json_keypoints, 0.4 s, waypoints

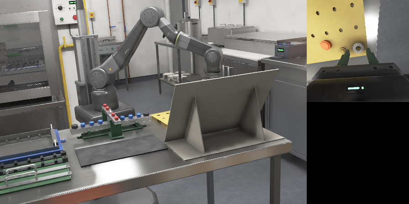R 575 356 60, 0 0 -100, 19 98 0, 51. Base. Camera 1858 -686 524, -85 47 -26, 50 86 -8
{"arm": {"points": [575.0, 355.5, 180.0, 568.1, 320.6, 60.0, 581.5, 390.8, 60.1]}, "base": [0.0, 0.0, 0.000]}

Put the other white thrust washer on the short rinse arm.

{"arm": {"points": [574.4, 354.4, 154.0, 567.5, 319.6, 34.0, 580.9, 389.7, 34.1]}, "base": [0.0, -0.1, 0.000]}
